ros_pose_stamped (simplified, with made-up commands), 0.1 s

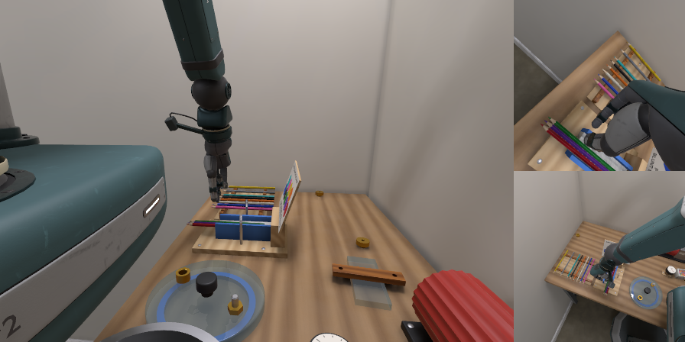R 134 462 975, 2 -39 -92, 5 92 -38, 3, tips 15 34 124, 16 60 125, 6 44 74. Base. Camera 256 -100 1184, -4 97 -25, 100 5 0
pose: {position: {x: 0.1338, y: 0.4624, z: 0.9752}, orientation: {x: 0.024, y: 0.980, z: -0.197, w: 0.013}}
gripper: {position: 0.0034}
thumb: {thumb_x: 0.0151, thumb_y: 0.0335, thumb_z: 0.1242}
index: {index_x: 0.0160, index_y: 0.0600, index_z: 0.1254}
middle: {middle_x: 0.0064, middle_y: 0.0437, middle_z: 0.0741}
base: {forward: 0.0000, left: 0.0000, turn_left: 0.000}

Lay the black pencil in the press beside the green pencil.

pose: {position: {x: 0.1338, y: 0.4635, z: 0.9756}, orientation: {x: 0.024, y: 0.981, z: -0.194, w: 0.013}}
gripper: {position: 0.0036}
thumb: {thumb_x: 0.0152, thumb_y: 0.0333, thumb_z: 0.1243}
middle: {middle_x: 0.0063, middle_y: 0.0437, middle_z: 0.0742}
base: {forward: -0.0001, left: 0.0000, turn_left: 0.000}
